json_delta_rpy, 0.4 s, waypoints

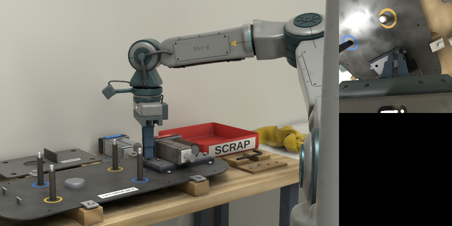R 598 44 865, 0 0 -100, 96 -29 0, 8. Camera -495 608 1192, 85 -49 -19, -49 -87 0

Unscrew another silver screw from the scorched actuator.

{"arm": {"position": {"x": 0.1, "y": 0.0, "z": -1.1}, "rotation": {"roll": 0.2, "pitch": -0.1, "yaw": 56.5}, "grip": 0.00}}
